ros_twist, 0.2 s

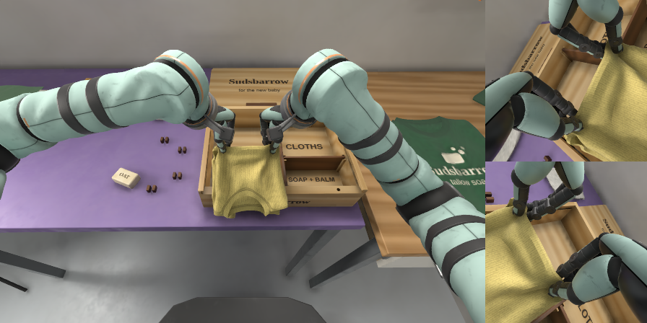R 460 -59 153, -14 0 -99, 89 44 -12, 2, tips 13 28 105, 18 42 106, 3 43 106. L 459 39 154, -13 0 -99, -90 41 12, 0, tips 14 -32 105, 17 -45 106, 3 -42 105. Base. Head 0 45. Camera 152 0 516, 59 0 -81, 0 -100 0

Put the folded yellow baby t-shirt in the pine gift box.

right_twist: {linear: {x: 0.073, y: 0.001, z: -0.039}, angular: {x: 0.00, y: 0.07, z: 0.00}}
right_gripper: {position: 0.000}
right_thumb: {thumb_x: 0.000, thumb_y: 0.000, thumb_z: 0.000}
right_index: {index_x: 0.000, index_y: 0.000, index_z: 0.000}
right_middle: {middle_x: 0.000, middle_y: 0.000, middle_z: 0.000}
left_twist: {linear: {x: 0.072, y: 0.004, z: -0.043}, angular: {x: 0.00, y: 0.07, z: 0.01}}
left_gripper: {position: 0.000}
left_thumb: {thumb_x: 0.000, thumb_y: 0.000, thumb_z: 0.000}
left_index: {index_x: 0.000, index_y: 0.000, index_z: 0.000}
left_middle: {middle_x: 0.000, middle_y: 0.000, middle_z: 0.000}
cmd_vel: {linear: {x: 0.000, y: 0.000}, angular: {z: 0.00}}
head: {pan: 0.00, tilt: 0.00}
